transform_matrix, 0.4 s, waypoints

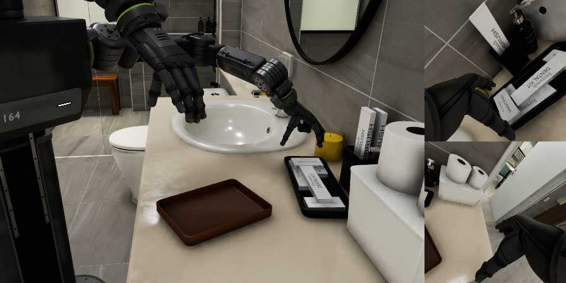R 506 22 1089, 0 0 -100, 100 0 0, 81, tips 13 -10 103, 18 89 104, 3 90 105, -11 90 102, -24 88 86. L 509 501 876, 0 -2 -100, -79 -61 2, 81, tips 13 11 103, 20 -89 104, 5 -90 105, -9 -33 56, -18 -32 50. Camera 877 -356 1249, -57 73 -38, 78 62 1
right matrix: 0.001 1.000 -0.002 0.506 1.000 -0.001 -0.002 0.022 -0.002 -0.002 -1.000 1.089; gripper: 0.081; thumb: 0.013 -0.010 0.103; index: 0.018 0.089 0.104; middle: 0.003 0.090 0.105; ring: -0.011 0.090 0.102; little: -0.024 0.088 0.086
left matrix: 0.611 -0.792 -0.004 0.509 -0.792 -0.610 -0.022 0.501 0.015 0.016 -1.000 0.876; gripper: 0.081; thumb: 0.013 0.011 0.103; index: 0.020 -0.089 0.104; middle: 0.005 -0.090 0.105; ring: -0.009 -0.033 0.056; little: -0.018 -0.032 0.050

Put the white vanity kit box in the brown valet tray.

right matrix: 0.001 1.000 -0.002 0.507 1.000 -0.001 0.000 0.022 0.000 -0.002 -1.000 1.089
left matrix: 0.626 -0.780 0.001 0.508 -0.780 -0.626 -0.007 0.511 0.006 0.004 -1.000 0.875; thumb: 0.013 0.010 0.103
